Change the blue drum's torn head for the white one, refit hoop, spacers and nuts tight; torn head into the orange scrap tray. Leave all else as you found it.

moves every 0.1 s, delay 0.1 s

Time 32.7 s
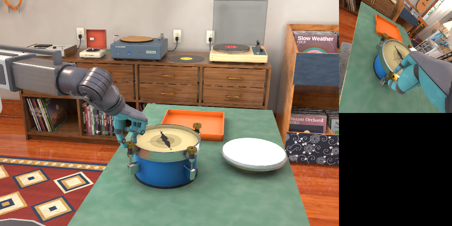C520 R471608492501600500571499570005t515528622i516564622m507533570r492529564l483531557e432561483

Rt500499500i500501500r500499500l501500500
R500502502500504501500r500499500l500500501
R501502501500523501500t500499500i500501500r499500500l500500501
R501502500500543501500i500501500r500501500
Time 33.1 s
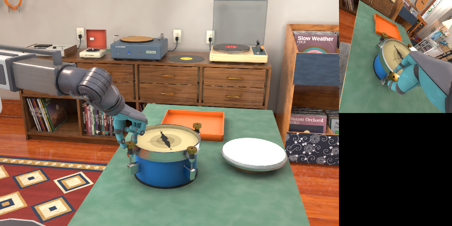C520 R471609492500600500575500566008t515525623i515565622m507533570r492528565l483531557e432561484

R500501500499553500500t501498499i500503500
R500501500499556500500t501497499i500504500
R500501500499556500500r500500499
R500501500499556500500t500498500m500500503r500500501l500500502
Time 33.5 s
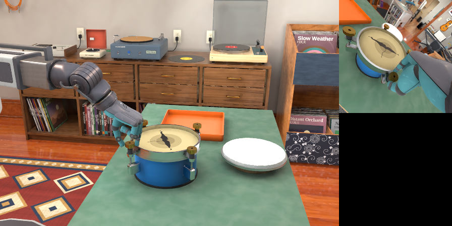C520 R471609492499600501600501495012t515523622i516568622m507533570r492529565l483531557e422561498

R500501500498556500500t500501500r499500503l499501505
R500501500498556500500i500501500m500502510r500499506l500500506
R500501500498556500500m500501506r499502509l500500505
R501501499498556500500i500501500m499500508l500500508
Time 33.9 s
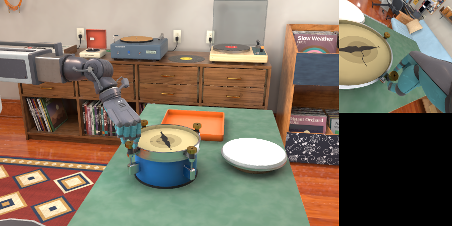C520 R471609492500600501565501424013t516523622i516570622m507533576r492528570l482531562e424561516

R501500499498556501500m499501506r499502505l500501506
R500500500499552501500m499501506r500501504l500501506
R500500500499533501500m500501503l500501502
R501501500499513501500m500501503l500501502
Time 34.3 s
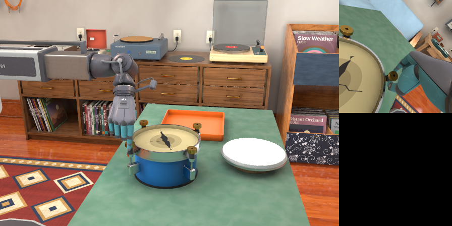C520 R471609492501600501495501400014t516523622i516571622m506534583r491531577l482532568e441561525

Rm500501503l500501502
Rt499502500i499503500m500502503l500500502
R500501500t499505500i499499500
hold
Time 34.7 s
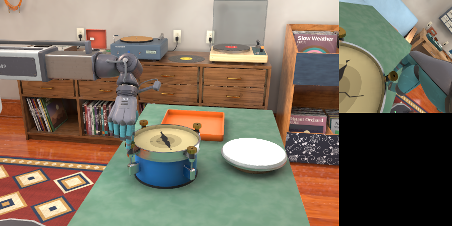C520 R471609492500600500490500400015t515524622i515572623m506535586r492531578l482532570e445561525

Rt500505500
Rt500504500
Rt500504500i500499500
Rt500499500
hold
Ri500499500
hold
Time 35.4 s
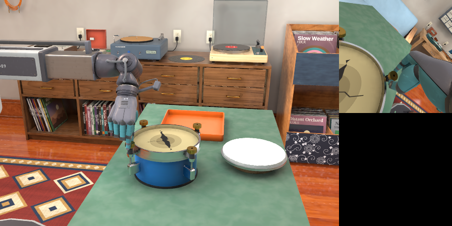C520 R470609492500600500490500400010t515527622i515569623m506536587r492531578l482532570e445561525

hold
Ri500499500
hold
Ri500499500
Ri500499500
Ri500498500
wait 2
Rt501505499
Rt501511497i501493499m500499497r500499497l501500498
Rt502516495i502487497m500498496r500499496l502499496
Ri502486497m500498496
R500501500500496500500t501515495i502486497m500498496r500499496l502499496
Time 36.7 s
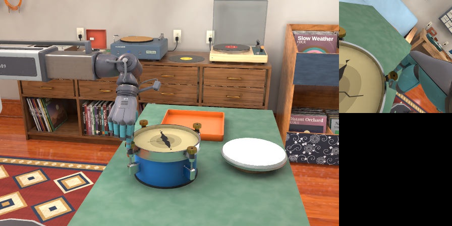C520 R470609492500600500490500400006t515530622i515566623m506535585r492530577l482532568e445561525

R501501500500477500500m500498496r500499496l501499496
R501501500500457500500m500498496r500499496l501499496
R501501500500447499500t502514495m500499496r500499496l501499496
R501501500501446499500m500499496r500499496l501500496
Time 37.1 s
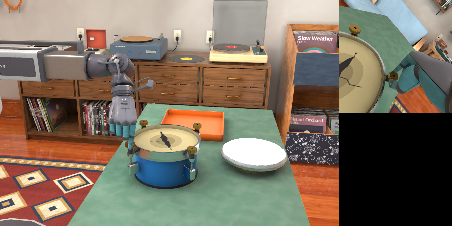C520 R471609492499600500523500403004t514530622i515566623m506533580r492529573l483530563e437561524

R501501500501445499500m500499496r500499496
R501501501500445499500m500499496r500499496
R501501501500445499500m500499496r500499496l500500498
R501501501501445499500
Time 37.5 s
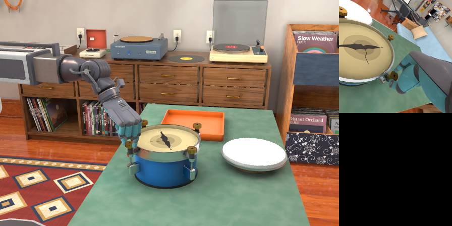C520 R471609492499600500586501449004t514530621i515566623m507532576r492528569l484530559e422561512

R501501501501444499500m500500497r500500497l500501499
R501500502501444499500
R501500502501444499500
R501499502501448500500t503516495i502488497m500501498r500501498
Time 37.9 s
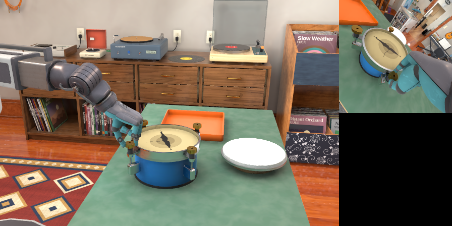C520 R471609492500600499596500527004t514529622i515565623m507532572r492528566l483531557e423561494

R501498502501467500500
R501497502501487501500
Rt500517495r499501497
hold
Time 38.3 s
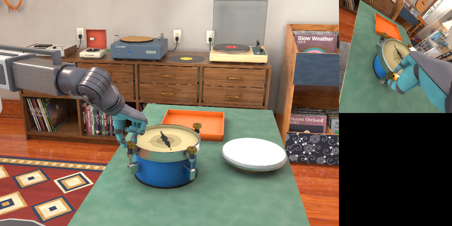C520 R471608492501600499572499570005t516528622i516564622m507533570r492529565l483531557e432561483

hold
R500501502t500509497i500495499r500500499
R500503502t501500500i499500500r500500501l500500501
Rt500499500i500501500
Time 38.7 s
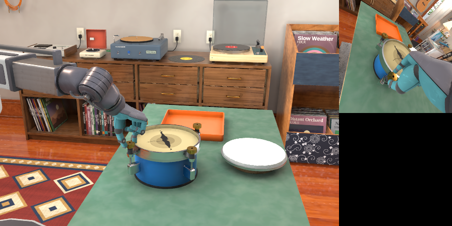C520 R471608492501600500571500570006t516528623i516564622m507533570r492529564l483531557e432561483

R500502502500504501500
R500502501500523501500t500500499i500501500l501500500
R500502500500543501500t501500499i500502500
R500502500500553500500t501499499
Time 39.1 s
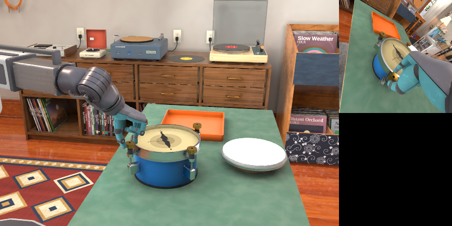C520 R471609492500600500580500560009t515525623i516565622m507533570r492529565l483531557e430561486

R500501500499555500500
R500501500499556500500i500501500
R500501501499556500500
R500501501499556500500m500500501l500500501
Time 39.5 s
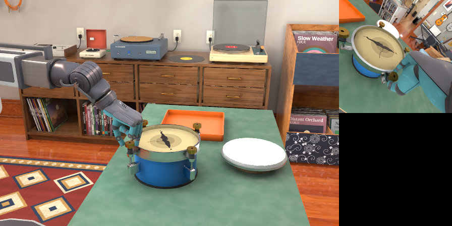C520 R471609492499600501599501485011t516524622i516567622m507533570r492529566l483531557e421561503

R500501500498556501500i500501500m500500503r500500502l500500502
R500501499498556501500
R500501499498556501500m500500503l500500502
R500501500498556501500t500499500m500501503r500500502l500500502
